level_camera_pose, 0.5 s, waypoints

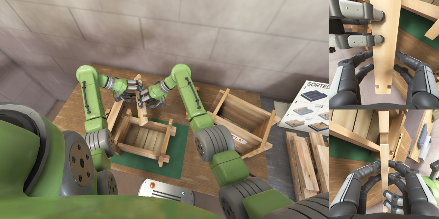R -108 649 401, -69 71 -13, -69 -71 -15, 8, tips 18 -11 146, 18 13 147, -18 13 146, -18 -11 146. L -140 652 466, 69 71 14, -69 71 -13, 48, tips 18 32 146, 18 -32 146, -18 -32 146, -18 32 147. Base. Head 13 60. Camera 827, 0 87 49, 100 0 0
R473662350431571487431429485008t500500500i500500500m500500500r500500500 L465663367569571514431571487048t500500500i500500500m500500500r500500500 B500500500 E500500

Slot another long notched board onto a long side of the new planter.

R476661347440577480427436475000t500532479i500455467m500456468r500543469 L462659366569571514431571487061t500506500i500494500m500494500r500506500
